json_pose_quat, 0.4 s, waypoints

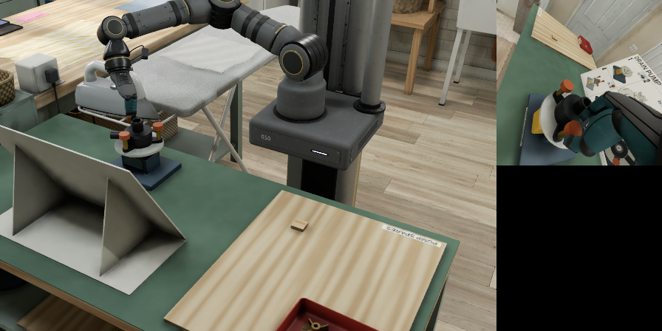R 387 -320 135, -1 -1 -100, 66 75 -1, 10, tips 13 23 104, 13 55 105, 5 36 58. Base. Camera 1377 570 811, -74 -41 -53, -49 87 1
{"arm": {"position": [0.387, -0.320, 0.135], "rotation": [0.004, -0.353, -0.936, 0.004], "gripper": 0.010, "thumb": [0.013, 0.023, 0.104], "index": [0.013, 0.055, 0.105], "middle": [0.005, 0.036, 0.058]}, "base": [0.000, 0.000, 0.000]}

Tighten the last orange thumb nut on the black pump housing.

{"arm": {"position": [0.386, -0.320, 0.135], "rotation": [0.001, -0.744, -0.668, 0.002], "gripper": 0.000, "thumb": [0.014, 0.036, 0.100], "index": [0.015, 0.041, 0.101], "middle": [0.005, 0.036, 0.055]}, "base": [0.000, -0.001, 0.000]}
